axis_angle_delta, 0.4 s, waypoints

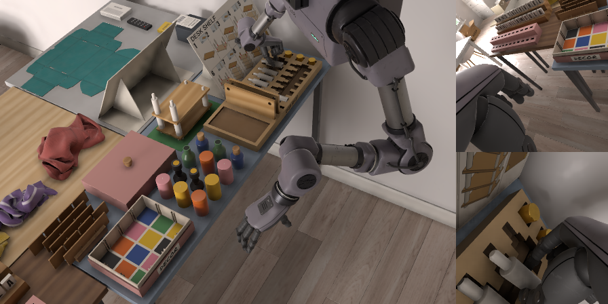R -91 -598 57, -14 41 -90, -83 -55 -12, 7, tips 12 31 124, 22 62 125, 5 44 68, -11 40 60, -27 38 54. L 334 301 322, -6 7 -100, -99 13 7, 96, tips 15 12 123, 26 -105 124, 5 -106 125, -16 -106 122, -40 -102 103. Base. Camera 564 931 1377, -17 -65 -75, -93 35 -9

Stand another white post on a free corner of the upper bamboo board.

right position: 3.5 -1.0 3.9; rotation: 0.14 -0.98 0.12 15.1; gripper: 0.0; thumb: 0.6 1.9 -0.6; index: -0.2 -2.1 -0.9; middle: 0.0 0.0 -0.4; ring: 0.0 0.1 -0.3; little: 0.0 0.1 -0.3
left position: 0.0 0.0 0.0; thumb: 0.0 0.0 0.0
base: 0.0 0.0 0.0
